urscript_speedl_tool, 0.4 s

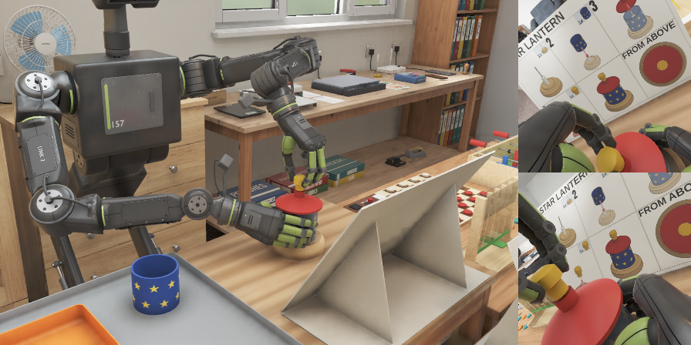R 96 503 1030, 75 33 58, 62 -1 -79, 77, tips 16 1 125, 22 93 126, 5 94 125, -12 93 122, -27 95 107. L 99 407 1032, -1 100 1, -78 -1 62, 22, tips 15 -28 124, 25 -65 125, 6 -66 125, -10 -42 57, -22 -42 51. Base. Camera 1373, 1 36 93, 100 -3 0

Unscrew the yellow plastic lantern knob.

speedl(in_tool([0.000, 0.000, -0.001, 0.00, 0.00, 0.00]), a=5) # right
rq_move(90) # right
set_thumb([0.000, 0.000, 0.000]) # right
set_index([0.000, 0.000, 0.000]) # right
set_middle([0.000, 0.000, 0.000]) # right
set_ring([0.000, 0.000, 0.000]) # right
set_little([0.000, 0.000, 0.000]) # right
speedl(in_tool([0.001, 0.000, 0.001, -0.01, -0.01, -2.08]), a=5) # left
rq_move(236) # left
set_thumb([0.000, 0.000, 0.000]) # left
set_index([0.000, 0.000, 0.000]) # left
set_middle([0.000, 0.000, 0.000]) # left
set_ring([-0.001, -0.003, -0.001]) # left
set_little([0.000, 0.000, 0.000]) # left
set_base([0.000, 0.000, 0.000])
